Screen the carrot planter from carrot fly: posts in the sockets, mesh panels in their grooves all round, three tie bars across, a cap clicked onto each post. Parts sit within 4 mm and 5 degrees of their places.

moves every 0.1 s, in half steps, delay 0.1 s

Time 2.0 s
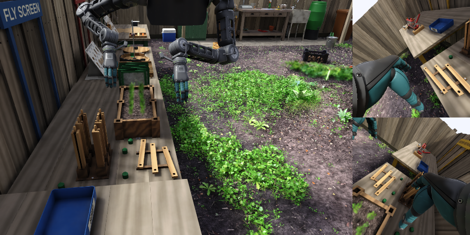C528 R424605550500600501513501401096t515488623i521606624m504606625r487607622e371536648 L504609520500600500486500599096t515512623i521394624m504394625r487393622e573581598

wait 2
Li501500500r500511501
Li502500500m501500500r500542494
Lm502500500r502564467
Li502500500r503552448
Lr503525455
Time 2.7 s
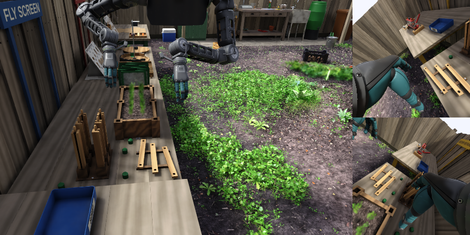C528 R424605550500600501513501401096t515488623i521606624m504606625r487607622e371536648 L504609520500600500486500599096t515512623i523395624m505394625r488448604e573581598

Lr501503475
Lr500500492
Lr500500496
hold
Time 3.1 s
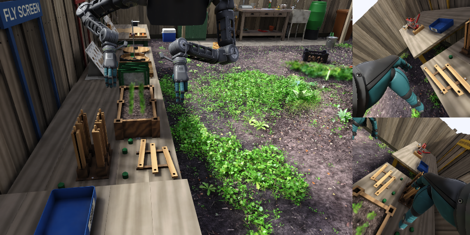C528 R424605550500600501513501401096t515488623i521606624m504606625r487607622e371536648 L504609520500600500486500599096t515512623i524395624m506394625r490460568e573581598

Ri501500500r500489501
Ri502500500m501500500r500458494
Rm502500500r502436467
Rm502500500r503448447
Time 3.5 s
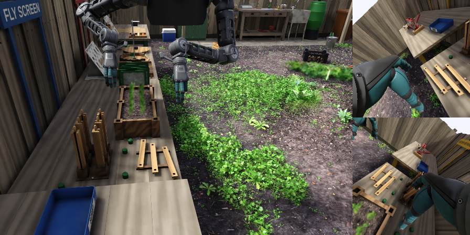C528 R424605550500600501513501401096t515488623i523605624m505606625r488565615e371536648 L504609520500600500486500599096t515512623i524395624m506394625r490460567e573581598

Ri501500500r502476456
Rr501496478
Rr500499493
Rr500500495
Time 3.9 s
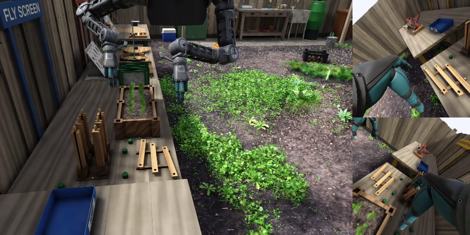C528 R424605550500600501513501401096t515488623i524605624m506606625r490540570e371536648 L504609520500600500486500599096t515512623i524395624m506394625r490460567e573581598

hold
R502500498
R506500497500500498500
R511498493501498496500
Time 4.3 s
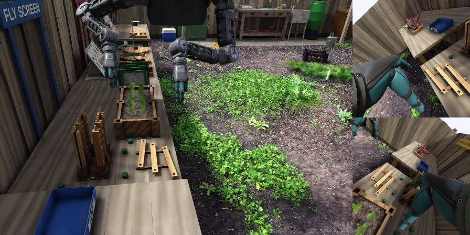C528 R424605549500600501513501401096t515488623i524605624m506606625r490540567e371536647 L504609520500600500486500599096t515512623i524395624m506394625r490460567e573581598

R515498490499498496500e501512490
R520498486499498496500e503520488
R526498485499498494500e504524486
R530494484499496492500e503522480
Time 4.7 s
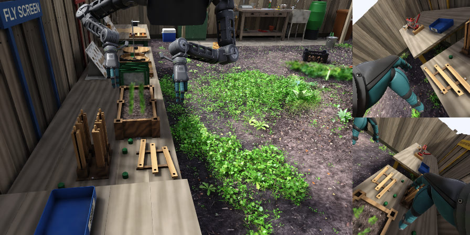C528 R428604547504600501515500401096t515488623i524605624m506606625r490540567e372540645 L504609520500600500486500599096t515512623i524395624m506394625r490460567e573581598

R533492480499494492500e501524476
R537492478499494490500e502524472
R541490475499494490500e502526468
R546488474497492490500e505528464
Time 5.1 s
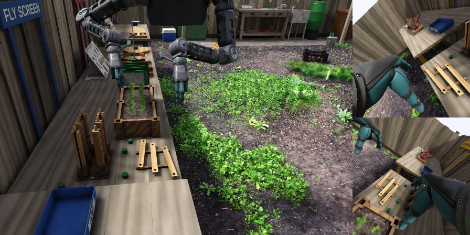C528 R436603543510600500518498402096t515488623i524605624m506606625r490540567e372544639 L504609520500600500486500599096t515512623i524395624m506394625r490460567e573581598

R548486472497490490500e505528460
R550484472498490488500e504526456
R552480472499490490500e504526452
R554478473499488490500e505524448
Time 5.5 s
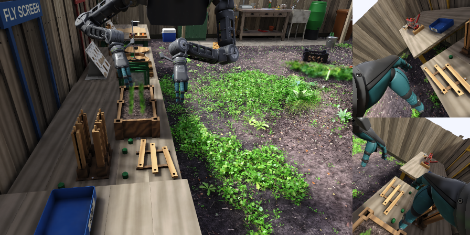C528 R446600537517599500525496403096t515488623i524605624m506606625r490540567e373550630 L504610520500600500486500599096t515512623i524395624m506394625r490460567e573581598

R556476473497486490500
R556474473497486492500
R556472475499486492500
R554470475499484494500e504510436
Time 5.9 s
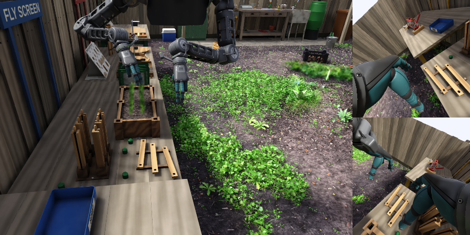C528 R457594532523597501533493406096t515488623i524605624m506606625r490540567e374554619 L504609520500600500486500599096t515512623i524395624m506394625r490460567e573581598

R551468476497484496500e502502434
R547468476496484498500e504498434
R547468478498484498500e506498436
R543466479498482498500e506492436
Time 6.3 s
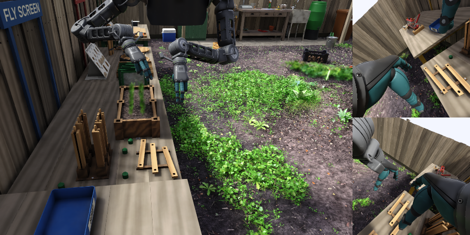C528 R467588527525597502543491410096t515488623i524605624m506606625r490540567e375554606 L504609520500600500486500599096t515512623i524395624m506394625r490460567e573581598

R539466481498482500500e504486436
R535466482498484502500e504480438
R533466482498486504500e504476440
R526468483498486504500e505472442
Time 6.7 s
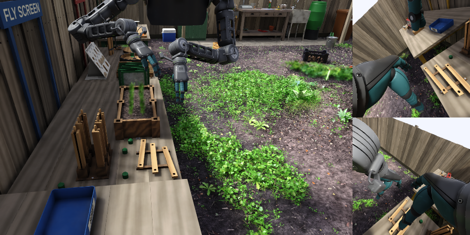C528 R474581523523597503553490416096t515488623i524605624m506606625r490540567e376551593 L504609520500600500486500599096t515512623i524395624m506394625r490460567e573581598

R520468482497486506500e503470446
R516468484497488508500e502468450
R514468486497488508500e502464452
R510470485497490508500e501462458
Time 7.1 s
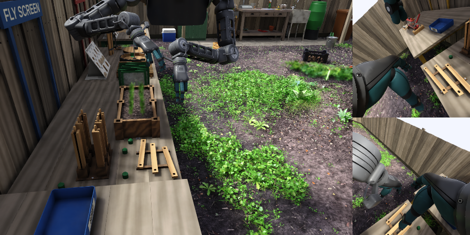C528 R478575520518598503561491421096t515488623i524605624m506606625r490540567e377545583 L504609520500600500486500599096t515512623i524395624m506394625r490460567e573581598

R506472485499492508500e501462462
R504472484499492508500e503460464
R500474484499494510500e498462469
R496474485497494510500e499462474
